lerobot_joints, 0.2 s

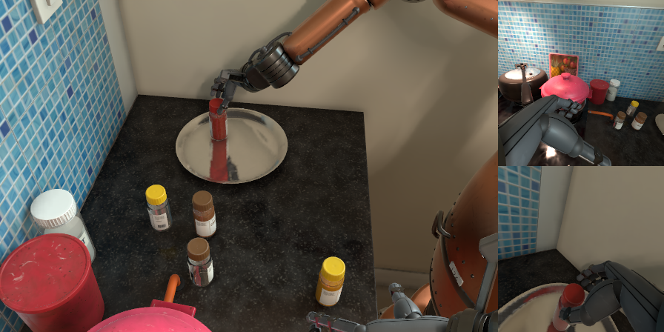R joints 21 62 19 76 -116 45 149, 691 -301 112, 47 14 -87, 36 -93 4, 51, tips 13 8 105, 18 71 105, 3 71 105, -10 71 102. L joints 36 3 0 131 86 32 -71, 421 292 305, 31 -71 -63, -88 -47 8, 81, tips 13 10 103, 18 -89 104, 3 -89 105, -11 -90 102. Torso joints 185. Camera 505 552 771, 9 -70 -71, -99 -13 0
{"right_j1.pos": 20.7, "right_j2.pos": 62.3, "right_j3.pos": 19.4, "right_j4.pos": 75.6, "right_j5.pos": -116.1, "right_j6.pos": 45.0, "right_j7.pos": 148.5, "right_grip.pos": 63, "right_thumb_x.pos": 12.7, "right_thumb_y.pos": 7.7, "right_thumb_z.pos": 104.6, "right_index_x.pos": 18.1, "right_index_y.pos": 71.0, "right_index_z.pos": 105.3, "right_middle_x.pos": 3.4, "right_middle_y.pos": 71.2, "right_middle_z.pos": 105.1, "right_ring_x.pos": -10.5, "right_ring_y.pos": 71.4, "right_ring_z.pos": 102.5, "left_j1.pos": 36.1, "left_j2.pos": 3.1, "left_j3.pos": -0.3, "left_j4.pos": 131.2, "left_j5.pos": 86.0, "left_j6.pos": 31.7, "left_j7.pos": -70.9, "left_grip.pos": 100, "left_thumb_x.pos": 12.6, "left_thumb_y.pos": 10.3, "left_thumb_z.pos": 103.3, "left_index_x.pos": 17.8, "left_index_y.pos": -89.0, "left_index_z.pos": 104.3, "left_middle_x.pos": 3.4, "left_middle_y.pos": -89.5, "left_middle_z.pos": 105.3, "left_ring_x.pos": -10.6, "left_ring_y.pos": -90.1, "left_ring_z.pos": 102.1, "t1.pos": 184.8}

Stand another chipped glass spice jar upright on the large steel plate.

{"right_j1.pos": 19.0, "right_j2.pos": 59.8, "right_j3.pos": 20.4, "right_j4.pos": 76.7, "right_j5.pos": -113.2, "right_j6.pos": 45.3, "right_j7.pos": 145.1, "right_grip.pos": 72, "right_thumb_x.pos": 12.7, "right_thumb_y.pos": 3.9, "right_thumb_z.pos": 104.5, "right_index_x.pos": 18.1, "right_index_y.pos": 74.3, "right_index_z.pos": 105.2, "right_middle_x.pos": 3.4, "right_middle_y.pos": 75.2, "right_middle_z.pos": 105.1, "right_ring_x.pos": -10.4, "right_ring_y.pos": 74.8, "right_ring_z.pos": 102.3, "left_j1.pos": 36.1, "left_j2.pos": 3.2, "left_j3.pos": -0.3, "left_j4.pos": 131.1, "left_j5.pos": 85.9, "left_j6.pos": 31.8, "left_j7.pos": -70.9, "left_grip.pos": 100, "left_thumb_x.pos": 12.6, "left_thumb_y.pos": 10.3, "left_thumb_z.pos": 103.3, "left_index_x.pos": 17.8, "left_index_y.pos": -89.0, "left_index_z.pos": 104.3, "left_middle_x.pos": 3.4, "left_middle_y.pos": -89.5, "left_middle_z.pos": 105.3, "left_ring_x.pos": -10.6, "left_ring_y.pos": -90.1, "left_ring_z.pos": 102.1, "t1.pos": 184.9}
